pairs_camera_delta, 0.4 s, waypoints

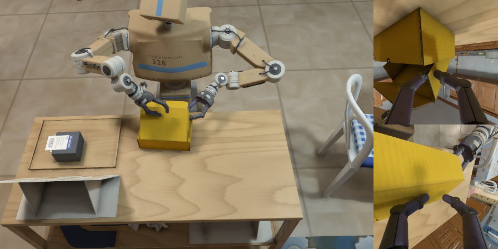R -107 -52 1459, 64 48 60, 77 -34 -54, 26, tips 0 -21 146, 0 21 147. L 18 -32 1529, -59 76 -27, 79 47 -39, 0, tips 0 3 143, 0 -13 148. Base. Camera 2163, -4 -59 -81

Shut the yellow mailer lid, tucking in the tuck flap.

R: position x=-3 y=-5 z=+3 rotation rx=+0.2 ry=+1.2 rz=+1.6 grip=-1 thumb thumb_x=+0 thumb_y=+0 thumb_z=+0 index index_x=+0 index_y=+0 index_z=+0 | L: position x=-1 y=+1 z=+1 rotation rx=+0.1 ry=+0.1 rz=+0.1 grip=+34 thumb thumb_x=+0 thumb_y=+22 thumb_z=+2 index index_x=+0 index_y=-13 index_z=-2 | base forward=+0 left=+0 turn_left=+0.0
